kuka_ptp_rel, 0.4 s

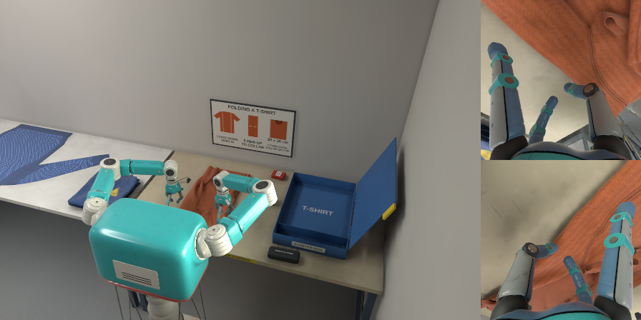R joints 91 44 -90 95 94 -74 -21, 477 -139 72, 1 -1 -100, 1 100 -1, 18, tips 0 -16 123, 92 0 112, 0 15 123, -96 0 108. L joints 82 43 -76 96 -92 85 -22, 471 139 80, 0 1 -100, -1 -100 -1, 18, tips 0 16 123, 91 0 113, 0 -16 123, -96 0 109. Torso joints 401. Base. Camera -917 -684 1456, 78 25 -58, 30 -95 -1

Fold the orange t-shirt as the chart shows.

R: PTP_REL {A1 -2.08, A2 -4.73, A3 -0.94, A4 -2.38, A5 -2.70, A6 1.78, A7 2.37}
R: SET_index({index_x 1.2, index_y 0.0, index_z -1.3})
L: PTP_REL {A1 -1.50, A2 -5.78, A3 -1.91, A4 -3.95, A5 -2.97, A6 -2.23, A7 1.54}
L: GRIP(18.7)
